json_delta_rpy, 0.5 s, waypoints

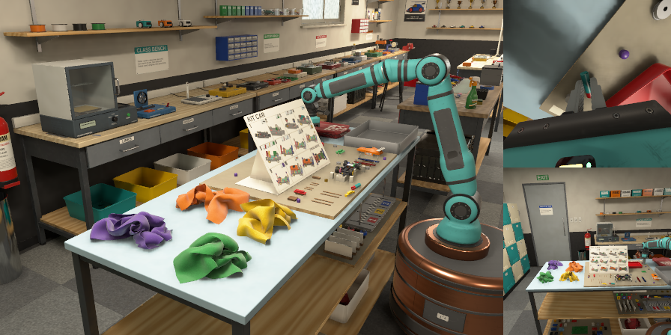R 632 -445 29, 0 0 -100, -25 97 0, 13. Base. Camera 1181 1577 618, -12 -93 -33, -99 13 0

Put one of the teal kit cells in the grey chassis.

{"arm": {"position": {"x": -3.8, "y": 9.1, "z": 24.2}, "rotation": {"roll": -0.2, "pitch": -0.1, "yaw": 0.8}, "grip": 0.00}, "base": {"forward": -0.1, "left": -0.3, "turn_left": 0.0}}
